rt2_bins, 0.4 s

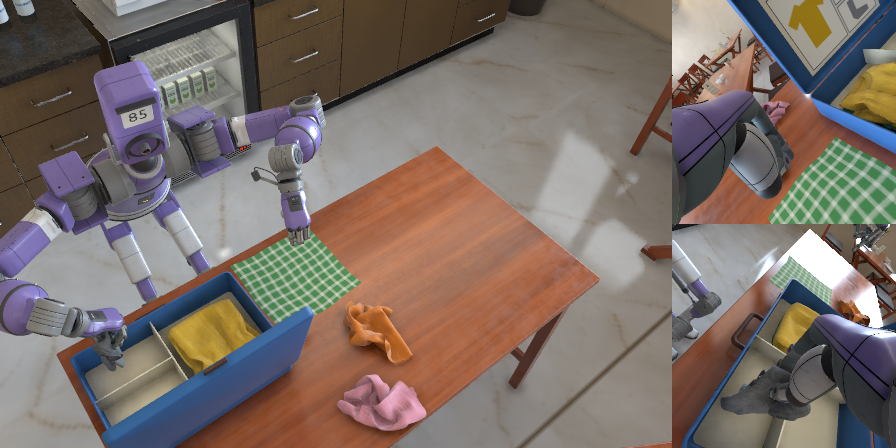R 472 -289 167, 0 -9 -100, -1 100 -9, 7, tips 16 31 125, 22 53 126, 3 53 126, -13 48 121. L 524 214 227, 9 -3 -100, -94 34 -9, 0, tips 21 -44 80, 17 -48 125, 6 -43 74, -10 -40 66. Base. Camera 1358 -325 1486, -50 41 -77, 60 80 3

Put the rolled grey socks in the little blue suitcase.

0 128 129 115 130 127 127 255 128 128 128 128 128 128 128 128 128 128 128 128 128 128 128 128 128 128 255 128 128 128 128 128 128 128 128 128 128 128 128 128 128 128
